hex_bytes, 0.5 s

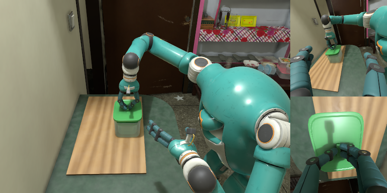R -64 641 924, -7 100 0, -100 -7 -4, 4, tips 0 -11 145, 12 11 147, -12 11 147. L 100 525 627, -27 7 96, 92 30 23, 126, tips 0 75 145, 12 -74 147, -12 -74 147. Base. Camera 1578, 2 53 85, 100 -3 0

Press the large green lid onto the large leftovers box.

8037F886C7CB7EC7FFFFF800800800800800800800800800800800800800800800000800800800800800800800800800800800800
